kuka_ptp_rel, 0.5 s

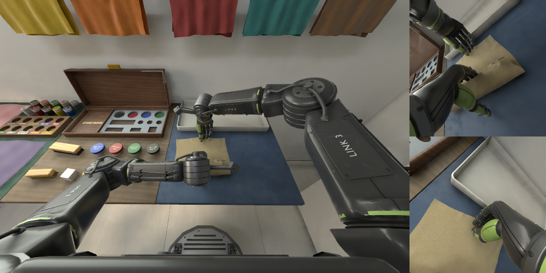R joints 96 5 -117 71 -92 59 -111, 538 18 817, -34 0 -94, 94 1 -34, 6, tips 15 36 124, 21 57 125, 4 57 125, -12 58 122, -28 60 109. L joints 53 19 -79 126 22 -111 89, 362 12 817, -3 0 -100, -100 -6 3, 91, tips 15 7 125, 21 -100 125, 4 -100 125, -13 -101 121, -27 -99 105. Torso joints 363. Base. Head 0 49. Camera 100 0 1329, 66 0 -75, 0 -100 0

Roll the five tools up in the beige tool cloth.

R: PTP_REL {A1 -0.03, A2 -0.01, A3 0.01, A4 -0.06, A5 0.01, A6 0.00, A7 -0.05}
R: GRIP(9.7)
R: SET_index({index_x 0.9, index_y 1.7, index_z 0.1})
L: PTP_REL {A1 0.24, A2 0.12, A3 -0.28, A4 -0.53, A5 -0.81, A6 0.67, A7 -0.21}
L: GRIP(83.7)
L: SET_thumb({thumb_x 0.1, thumb_y -8.3, thumb_z -0.1})
L: SET_index({index_x 0.1, index_y 0.0, index_z -0.9})
L: SET_middle({middle_x -0.5, middle_y -3.9, middle_z -0.3})
L: SET_ring({ring_x -0.1, ring_y 7.6, ring_z 0.1})
L: SET_little({little_x -0.1, little_y 13.5, little_z 3.9})
